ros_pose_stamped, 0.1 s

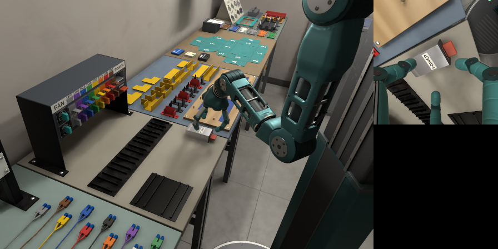R 242 -311 78, 18 -7 -98, -11 99 -9, 74, tips 0 -45 153, 39 23 152, -39 23 152. Base. Camera 395 551 684, -8 -81 -58, -100 4 7
pose: {position: {x: 0.2417, y: -0.3112, z: 0.0781}, orientation: {x: -0.057, y: 0.994, z: -0.042, w: 0.086}}
gripper: {position: 0.0742}
thumb: {thumb_x: 0.0000, thumb_y: -0.0453, thumb_z: 0.1527}
index: {index_x: 0.0393, index_y: 0.0227, index_z: 0.1524}
middle: {middle_x: -0.0395, middle_y: 0.0228, middle_z: 0.1522}
base: {forward: 0.0000, left: 0.0000, turn_left: 0.000}

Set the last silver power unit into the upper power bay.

pose: {position: {x: 0.2272, y: -0.3193, z: 0.0730}, orientation: {x: -0.066, y: 0.994, z: -0.039, w: 0.079}}
gripper: {position: 0.0747}
index: {index_x: 0.0397, index_y: 0.0227, index_z: 0.1524}
middle: {middle_x: -0.0396, middle_y: 0.0230, middle_z: 0.1521}
